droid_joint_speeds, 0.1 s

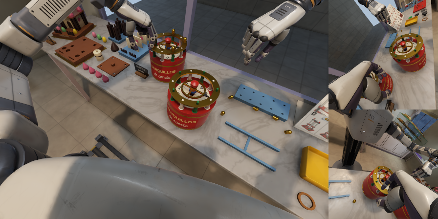R joints 110 37 -99 76 142 -94 -83, 525 -157 298, 0 1 -100, -58 81 1, 15, tips 15 24 124, 15 65 125, 6 43 73, -10 40 66, -21 40 59. L joints 85 55 -63 96 105 -79 -23, 547 217 272, 0 0 -100, -42 91 0, 37, tips 15 -21 124, 24 -73 126, 6 -73 125, -10 -40 66, -21 -39 59. Torso joints 632. Camera 118 18 550, 53 14 -84, 26 -97 0

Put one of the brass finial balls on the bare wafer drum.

[-0.41, 0.10, -0.15, 0.21, -0.25, 0.43, -0.24, 0.98, 0.000, -0.022, 0.005, -0.002, 0.020, 0.006, 0.000, 0.000, 0.000, 0.000, 0.000, 0.000, 0.000, 0.000, 0.000, 0.00, -0.01, 0.00, -0.02, 0.00, 0.00, -0.01, 0.62, 0.000, 0.000, 0.000, 0.000, 0.000, 0.000, 0.000, 0.000, 0.000, 0.000, 0.000, 0.000, 0.000, 0.000, 0.000, 0.000]
